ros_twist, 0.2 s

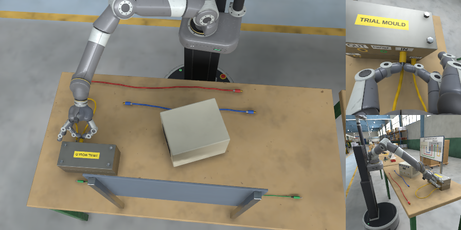R 684 -488 942, 66 0 -75, 10 -99 9, 2, tips 0 -15 159, 30 96 176, 0 10 162, -30 96 176. Base. Camera 1115 97 2408, -39 -11 -91, -19 98 -3

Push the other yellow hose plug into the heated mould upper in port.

twist: {linear: {x: 0.000, y: 0.000, z: 0.000}, angular: {x: 0.00, y: 0.00, z: 0.00}}
gripper: {position: 0.013}
thumb: {thumb_x: 0.000, thumb_y: -0.085, thumb_z: 0.030}
index: {index_x: 0.000, index_y: 0.085, index_z: -0.059}
middle: {middle_x: 0.000, middle_y: 0.125, middle_z: 0.050}
ring: {ring_x: 0.000, ring_y: 0.071, ring_z: -0.046}
cmd_vel: {linear: {x: 0.000, y: 0.000}, angular: {z: 0.00}}
